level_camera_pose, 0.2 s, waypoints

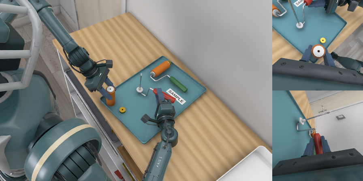R 143 831 594, -13 6 99, 4 -100 6, 24. L -57 828 587, 55 82 -17, -30 0 -96, 37. Base. Camera 908, 5 81 59, 100 -6 0
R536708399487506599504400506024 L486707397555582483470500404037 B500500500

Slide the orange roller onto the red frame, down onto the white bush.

R536708399487506599504400506001 L486706397555582483470500404029
